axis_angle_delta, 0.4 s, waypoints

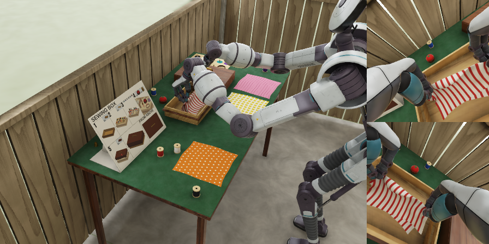R 852 -110 101, -23 -1 -97, 97 -1 -23, 0, tips 26 55 152, 30 73 153, 10 62 155. L 875 84 99, -22 0 -97, -97 0 22, 0, tips 18 -45 152, 30 -54 152, 11 -60 154. Base. Camera 118 1625 1158, 36 -73 -58, -89 -45 1

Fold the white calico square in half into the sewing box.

right position: -2.1 0.1 4.5; rotation: -0.02 -1.00 -0.01 4.3; thumb: 0.0 3.3 -1.7; index: -0.1 -1.7 -0.7; middle: -0.3 -1.4 -0.8
left position: -2.6 0.1 4.6; rotation: -0.65 0.75 -0.14 0.1; thumb: 0.8 -3.2 -1.3; index: -0.1 1.8 -0.9; middle: -0.4 1.0 -0.7
base: 0.0 0.0 0.0
